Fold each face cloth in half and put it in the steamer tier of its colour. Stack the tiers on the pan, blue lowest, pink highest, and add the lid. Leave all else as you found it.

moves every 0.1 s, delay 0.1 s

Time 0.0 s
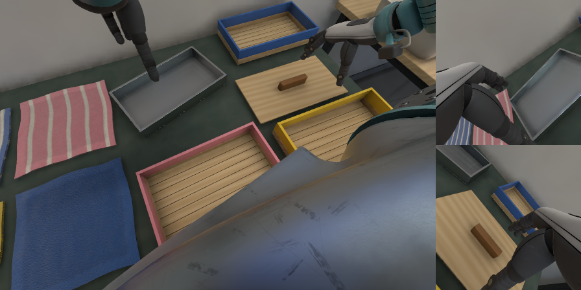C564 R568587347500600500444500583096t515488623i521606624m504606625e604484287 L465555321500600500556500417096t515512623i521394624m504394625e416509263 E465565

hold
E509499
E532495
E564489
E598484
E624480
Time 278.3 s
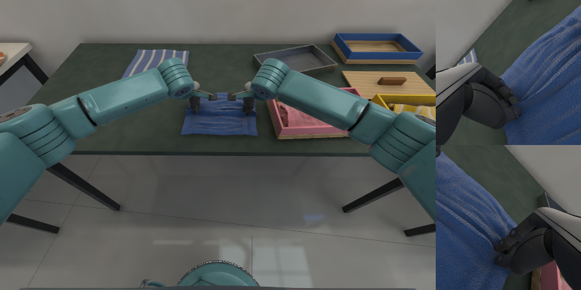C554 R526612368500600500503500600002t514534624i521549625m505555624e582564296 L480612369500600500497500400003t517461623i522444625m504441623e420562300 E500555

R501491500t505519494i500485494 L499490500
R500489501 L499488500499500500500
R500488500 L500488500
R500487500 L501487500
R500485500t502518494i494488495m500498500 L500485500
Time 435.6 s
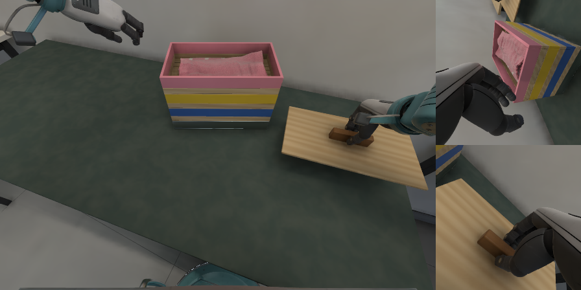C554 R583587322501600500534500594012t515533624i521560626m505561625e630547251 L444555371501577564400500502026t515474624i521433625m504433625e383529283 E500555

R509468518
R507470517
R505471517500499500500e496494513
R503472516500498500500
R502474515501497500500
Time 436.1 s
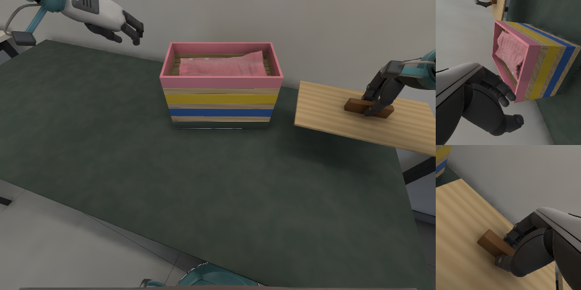C554 R587572331500600499533500594012t515533624i521560626m505561625e628545259 L444555371501577564400500502026t515474624i521433625m504433625e383529283 E500555

R501475514501497500500
R501475513500497500500
R501476513500497500500
R500477513500497500500
R499479512
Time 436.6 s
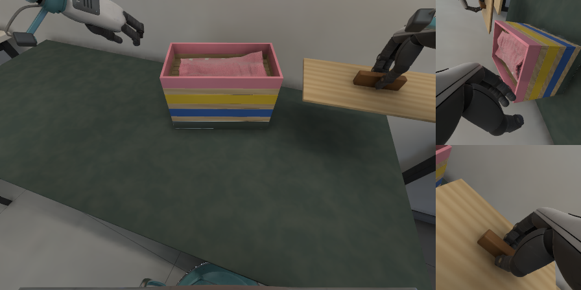C554 R588559339500600500528500596012t515533624i521560626m505561625e624543266 L444555371501577564400500502026t515474624i521433625m504433625e383530283 E500555

R499486507
R500494502501499499500
hold
R500500499500500500500
R498500501
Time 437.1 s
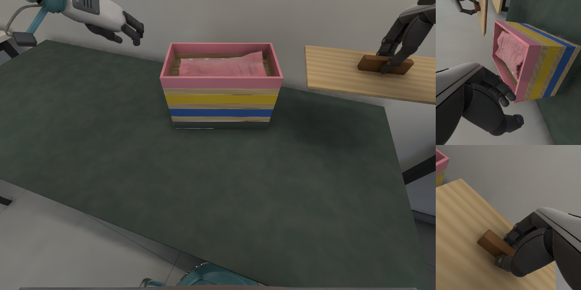C554 R588555341501600500526500597012t515533624i521560626m505561625e623542269 L444555371501577564400500502026t515474624i521433625m504433625e383530283 E500555

R490499504500499500500
R482498507500498500500
R474498510500498500500
R470498512500497500500t503524491m500491496
R466498514500497500500
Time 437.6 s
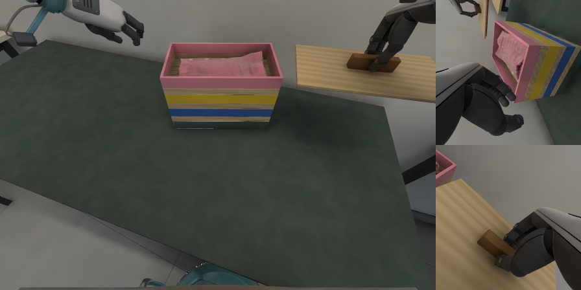C554 R579555345501600500524500597012t515533624i521560626m505561625e617542277 L444555371501577564400500502026t515474624i521433625m504433625e383530283 E500555

R464498514500497501500
R461498515500496501500e477497524
R459498515501496500500e474495524
R457498516501496500500e471496524
R456498516500496501500e468496523
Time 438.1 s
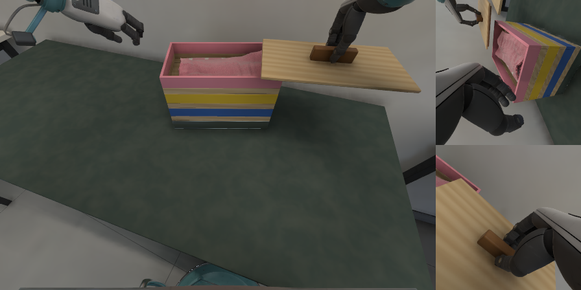C554 R559554353500600500517500599012t515533624i521560626m505560625e604541290 L444555371501577564400500502026t515474624i521433625m504433625e383529283 E500555

R455499516500496501500e467496521
R455499516501496500500
R455500515501496500500
R455500515500497500500
R456501515500497500500
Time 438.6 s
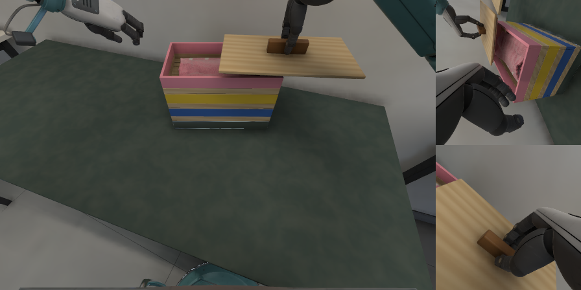C554 R538554361500600500511500599012t515533624i521560626m505560625e589539299 L444555371501577564400500502026t515474624i521433625m504433625e383529283 E500555

R457501514501497500500
R460501512501497500500
R462501512500497500500
R465501511
R468502510501498501500
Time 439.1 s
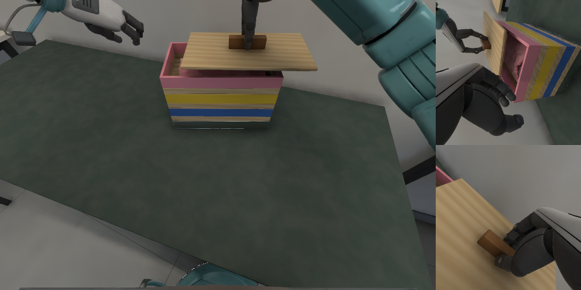C554 R516555368500600499505501600012t515533624i521560626m505560625e569536304 L444555371501577564400500502026t515474624i521433625m504433625e383529283 E500555

R472502508501498501500
R477501506501498500500e479493500
R486500504
hold
hold
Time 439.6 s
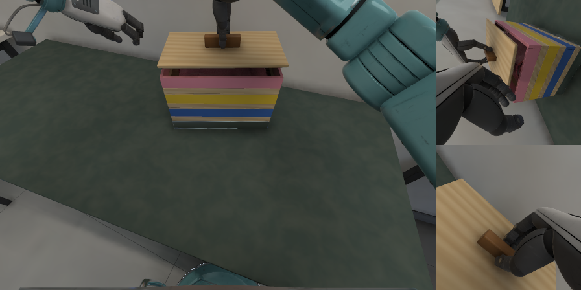C554 R503557373500600500502500600012t515533624i521560626m505560625e556534305 L444555371501577564400500502026t515474624i521433625m504433625e384529283 E500555

hold
hold
hold
R500498499
hold
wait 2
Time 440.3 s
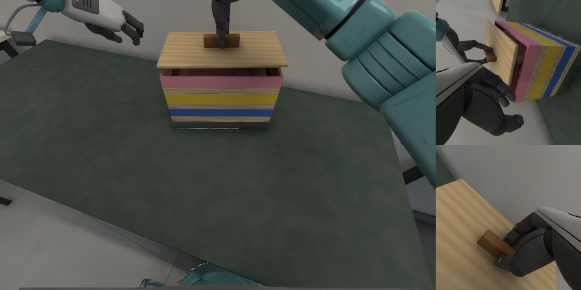C554 R503557373500600500502500600012t515533624i521560626m505560625e556534305 L444555371501577564400500502026t515474624i521433625m504433625e383529283 E500555

R500501499
R500504499500500501500
R500505500
R500505500500499501500
R500505500
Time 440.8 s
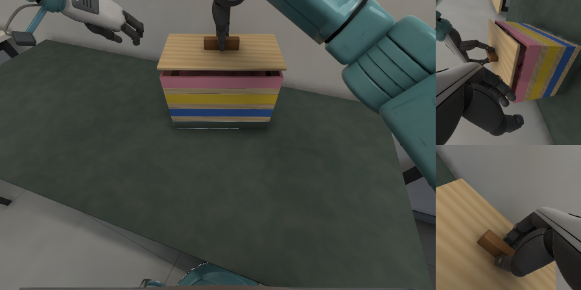C554 R503559372499600500502500600012t515533624i521560626m505560625e557535305 L444555371501577564400500502026t515474624i521433625m504433625e383529283 E500555

R500504500
R500502500
hold
hold
hold
R500499499
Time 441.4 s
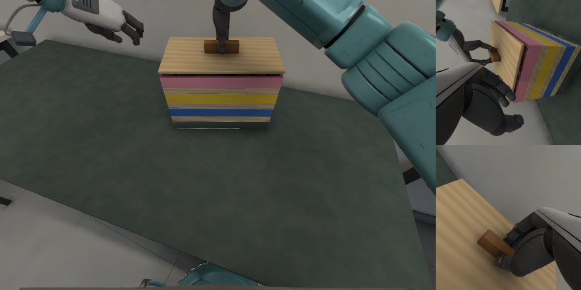C554 R503560373498600500501500600012t515533624i521560626m505560625e558537305 L444555371501577564400500502026t515474624i521433625m504433625e383529283 E500555

R500500499501500501500
R500502500
R500502500
R500503500
R500503500
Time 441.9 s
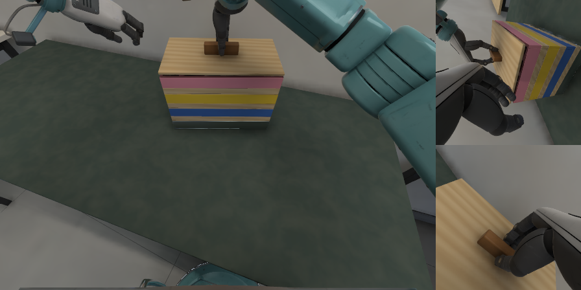C554 R503562372497600501501499600012t515533624i521560626m505560625e559538305 L444555371501577564400500502026t515474624i521433625m504433625e383529283 E500555

R500502500
R500502499
R500502499
R500503500
R500503500
R500499500
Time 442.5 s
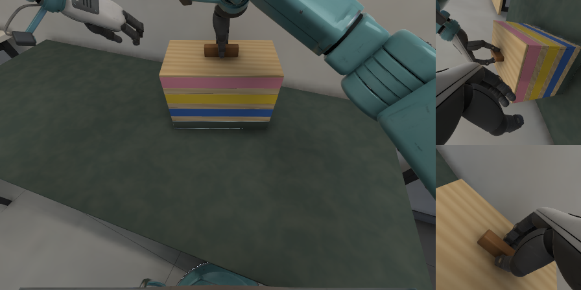C554 R503563373497600501501499600012t515533624i521560626m505560625e559539305 L444555371501577564400500502026t515474624i521433625m504433625e383529283 E500555

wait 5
R500500500t503521493i500485494m500493497
Rt501509498i500494498m500497499
Rt500499500i499500500m500501500
Ri499501500
Rt500499500i499502500m500502500
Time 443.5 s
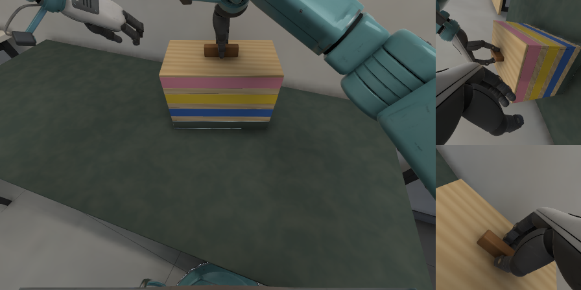C554 R503563373497600501501499600015t515531624i521561626m505561625e559539305 L444555371501577564400500502026t515474624i521433625m504433625e383529283 E500555

R500501500t500499500i500502500m500502500
Rt500496500i500505500m500505500
Rt500490500i500511500m500510500
Rt500491500
Rt500494500i500506500
hold
